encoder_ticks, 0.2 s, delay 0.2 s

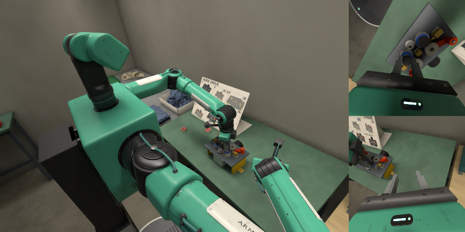R joints 80 85 -105 134 -138 31 40, 490 -302 219, 63 39 -67, 52 -85 -1, 50. L joints 83 9 -104 95 -98 76 -153, 502 -67 133, 0 0 -100, 87 49 0, 24. Torso joints 778. Base. Camera -4 -575 851, 37 74 -56, 82 -54 -18
2963,3014,853,3572,479,2398,2507,50,2994,2147,868,3126,929,2912,310,24,778,0,0,2048

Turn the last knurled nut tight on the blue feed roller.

2963,3014,853,3572,479,2398,2507,50,2995,2149,867,3128,929,2907,258,39,778,0,0,2048
